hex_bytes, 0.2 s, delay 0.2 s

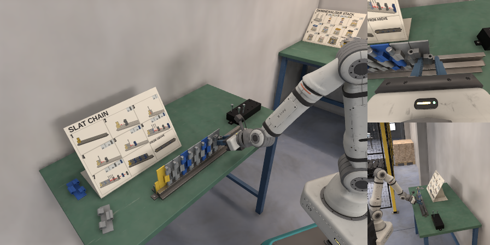R 121 712 846, -57 54 62, 73 0 68, 30. Base. Camera 782, -4 58 81, 100 6 0

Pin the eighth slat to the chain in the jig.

85081B67E7BA841796BA8800800800
